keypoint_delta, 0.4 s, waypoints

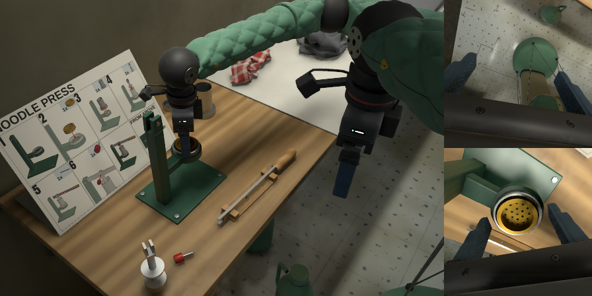R -92 674 756, 0 100 0, -8 0 100, 80. L 196 445 446, 0 100 0, 42 0 91, 110. Base. Camera 821, 0 68 73, 100 0 0

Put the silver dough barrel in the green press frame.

R504472536 L500500499 B500500500
